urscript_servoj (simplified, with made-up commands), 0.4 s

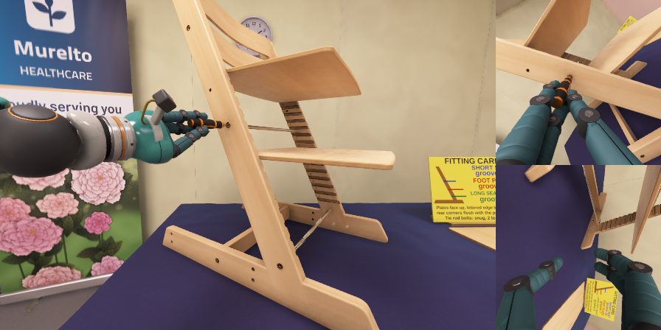R joints 0 92 -13 119 35 -17 52, 484 -388 222, 83 25 -49, 47 15 87, 46, tips 0 -32 145, 12 31 147, -12 32 146. L joints 76 71 -81 117 146 40 -20, 594 134 371, 88 -48 5, -26 -57 -78, 0, tips 0 -10 149, 12 -37 158, -12 -13 156. Torso joints 483. Base. Head 5 7. Camera 199 9 362, 99 9 -13, 9 -100 0
right: servoj([0.0058, 1.5974, -0.2293, 2.0791, 0.6036, -0.2890, 0.8991])
right: rq_move(162)
right: set_thumb([0.000, -0.032, 0.145])
right: set_index([0.012, 0.031, 0.147])
right: set_middle([-0.012, 0.032, 0.146])
left: servoj([1.3285, 1.2428, -1.4140, 2.0437, 2.5431, 0.6955, -0.3438])
left: rq_move(255)
left: set_thumb([0.000, -0.010, 0.149])
left: set_index([0.012, -0.037, 0.158])
left: set_middle([-0.012, -0.013, 0.156])
set_torso([0.483])
set_base([0.000, 0.000, 0.0000])
set_head([0.0935, 0.1266])

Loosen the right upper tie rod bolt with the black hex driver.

right: servoj([0.0147, 1.5970, -0.2394, 2.0749, 0.6074, -0.2874, 0.8957])
right: rq_move(161)
right: set_middle([-0.012, 0.031, 0.146])
left: servoj([1.3010, 1.2198, -1.3723, 2.0355, 2.5522, 0.7029, -0.2579])
left: set_thumb([0.000, -0.051, 0.117])
left: set_index([0.012, 0.030, 0.137])
left: set_middle([-0.012, 0.005, 0.152])
set_base([0.000, 0.000, -0.0001])
set_head([0.0921, 0.1267])
